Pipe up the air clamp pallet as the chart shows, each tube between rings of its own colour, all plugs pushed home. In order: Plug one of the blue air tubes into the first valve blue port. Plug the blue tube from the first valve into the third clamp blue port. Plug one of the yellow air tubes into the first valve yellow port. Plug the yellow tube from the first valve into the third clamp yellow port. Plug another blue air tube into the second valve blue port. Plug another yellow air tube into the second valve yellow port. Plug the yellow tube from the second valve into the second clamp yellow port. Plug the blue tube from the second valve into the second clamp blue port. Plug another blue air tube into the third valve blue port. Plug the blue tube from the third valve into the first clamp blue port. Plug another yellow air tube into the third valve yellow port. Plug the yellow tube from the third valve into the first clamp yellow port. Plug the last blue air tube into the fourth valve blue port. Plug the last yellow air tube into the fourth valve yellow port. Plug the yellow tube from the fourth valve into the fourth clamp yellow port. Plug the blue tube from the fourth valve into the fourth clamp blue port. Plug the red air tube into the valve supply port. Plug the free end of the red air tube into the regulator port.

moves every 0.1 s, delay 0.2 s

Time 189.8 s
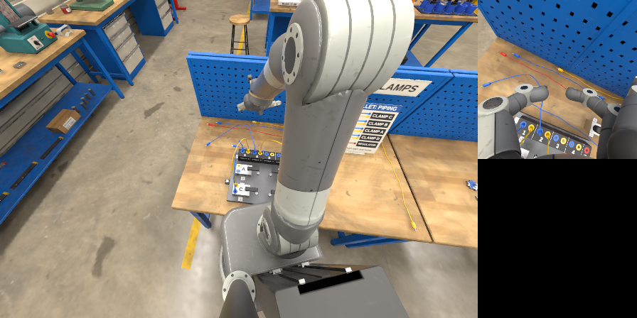C559 R513644419497576565596483524027t500474658i530625657m500524660r470625656e525525302

R495501499499501500500
R495500500500502500500
R495499500500502501500
R494500499
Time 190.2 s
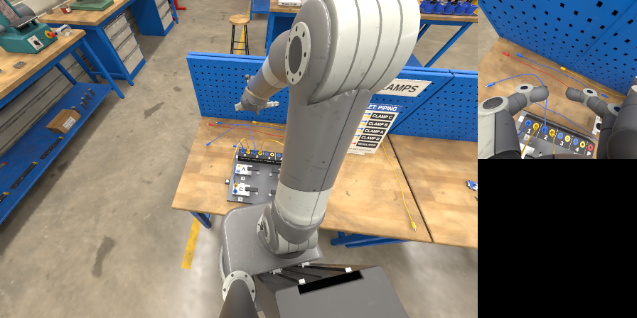C559 R511644418499577564596484521027t500474658i530625657m500524660r470625656e524525302

R496500500500501500500
R495500500500502500500
R490500500499503501500
R471500499497508502500
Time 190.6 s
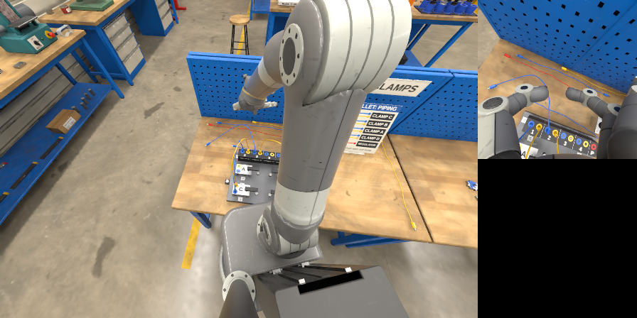C559 R509644418499577564597485519027t500474658i530625657m500524660r470625656e522525302

R450500498494515504500
R437504498492518504500
R436508496491519504500
R440515495489519505500e475519530
